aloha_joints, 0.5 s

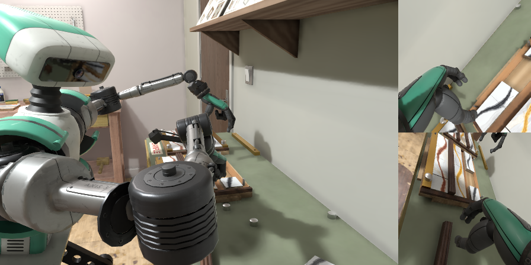R joints 104 45 -88 125 81 -58 21, 417 5 108, 4 -2 -100, 47 88 0, 36, tips 15 21 124, 24 72 125, 6 72 125, -10 40 66, -22 39 59. L joints 108 76 -83 91 94 -68 -4, 564 400 172, -1 1 -100, -95 32 1, 64, tips 15 -8 124, 24 -87 125, 6 -87 125, -10 -40 66, -21 -39 60. Torso joints 203. Base. Camera 245 -740 463, 20 95 -25, 98 -21 -2
[1.888, 1.331, -1.457, 1.581, 1.647, -1.186, -0.070, 0.67, 0.015, -0.008, 0.124, 0.024, -0.087, 0.125, 0.006, -0.087, 0.125, -0.010, -0.040, 0.066, -0.021, -0.039, 0.060, 1.816, 0.791, -1.529, 2.177, 1.408, -1.015, 0.364, 0.37, 0.015, 0.021, 0.124, 0.024, 0.072, 0.125, 0.006, 0.072, 0.125, -0.010, 0.040, 0.066, -0.022, 0.039, 0.059, 0.203, 0.000, 0.000, 0.000]

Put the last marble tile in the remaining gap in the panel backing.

[1.887, 1.330, -1.458, 1.580, 1.646, -1.186, -0.071, 0.67, 0.015, -0.008, 0.124, 0.024, -0.086, 0.125, 0.006, -0.087, 0.125, -0.010, -0.040, 0.066, -0.021, -0.039, 0.060, 1.701, 0.974, -1.417, 1.928, 1.859, -1.095, -0.566, 0.50, 0.015, 0.015, 0.124, 0.024, 0.079, 0.125, 0.006, 0.079, 0.125, -0.010, 0.040, 0.066, -0.021, 0.039, 0.059, 0.203, 0.000, 0.000, 0.000]
